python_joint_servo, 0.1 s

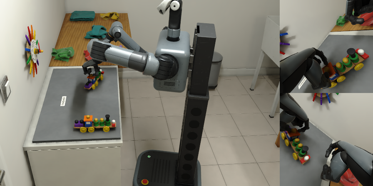R joints 10 23 6 128 28 -99 4, 515 -304 136, 0 -1 -100, 98 18 0, 13, tips 17 26 108, 26 66 109, 6 44 75, -13 40 67. L joints 102 27 -98 87 -112 58 -98, 539 -116 94, 0 1 -100, -98 19 1, 12, tips 15 -26 107, 26 -65 109, 6 -44 66, -13 -42 58. Torso joints 612. Base. Camera 28 1480 1073, 10 -83 -55, -99 -14 3
right.servo_j([0.173, 0.403, 0.106, 2.236, 0.487, -1.736, 0.074])
right.gripper.move(0.013)
right.move_thumb(0.017, 0.026, 0.108)
right.move_index(0.026, 0.066, 0.109)
right.move_middle(0.006, 0.044, 0.075)
right.move_ring(-0.013, 0.040, 0.067)
left.servo_j([1.783, 0.477, -1.702, 1.512, -1.963, 1.007, -1.716])
left.gripper.move(0.012)
left.move_thumb(0.015, -0.026, 0.107)
left.move_index(0.026, -0.065, 0.109)
left.move_middle(0.006, -0.044, 0.066)
left.move_ring(-0.013, -0.042, 0.058)
torso.move(0.612)
base.move(0.000, 0.000, 0.000)

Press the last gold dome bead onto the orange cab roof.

right.move_ring(-0.013, 0.040, 0.066)
left.gripper.move(0.014)
left.move_thumb(0.016, -0.025, 0.107)
left.move_index(0.026, -0.067, 0.109)
left.move_middle(0.006, -0.044, 0.072)
left.move_ring(-0.013, -0.040, 0.065)
